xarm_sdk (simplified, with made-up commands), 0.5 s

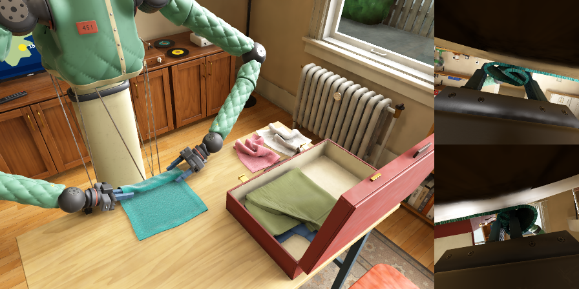R 441 -107 21, 0 92 -40, -100 0 0, 12. L 440 88 20, -1 -92 -40, 100 -1 0, 70. Base. Camera 1314 -293 939, -64 44 -63, 56 83 1
right.set_servo_cartesian([440.9, -107.2, 21.2, -179.6, 66.3, -89.8])
right.set_gripper_position(90)
left.set_servo_cartesian([439.7, 87.8, 20.2, -179.6, 66.5, 90.0])
left.set_gripper_position(540)
base.move(0.0, 0.0, 0.0)

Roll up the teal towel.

right.set_servo_cartesian([440.9, -107.0, 21.2, -179.5, 66.3, -89.7])
right.set_gripper_position(71)
left.set_servo_cartesian([439.6, 87.8, 19.7, -179.9, 66.5, 90.1])
left.set_gripper_position(463)
